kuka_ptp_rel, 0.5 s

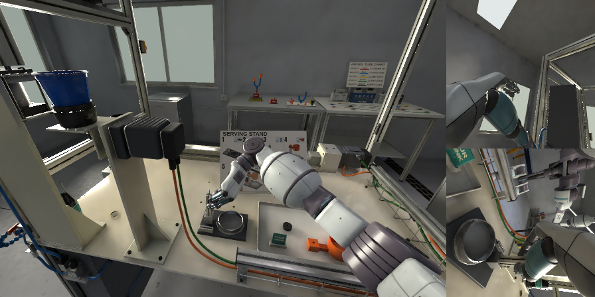R joints 92 10 -59 61 115 -99 -141, 737 149 112, -3 71 -70, -100 3 8, 5, tips 21 40 153, 24 75 154, 9 56 79. L joints 139 119 -40 135 -125 72 -98, 294 620 769, 93 27 -25, 0 -68 -73, 119, tips 21 14 152, 30 -130 154, 6 -130 154. Torso joints 427. Base. Head 10 27. Camera 230 16 600, 88 15 -45, 17 -98 0

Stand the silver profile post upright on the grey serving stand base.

R: PTP_REL {A1 -0.67, A2 -0.19, A3 -0.09, A4 -0.70, A5 -0.64, A6 0.09, A7 -1.02}
R: GRIP(0.0)
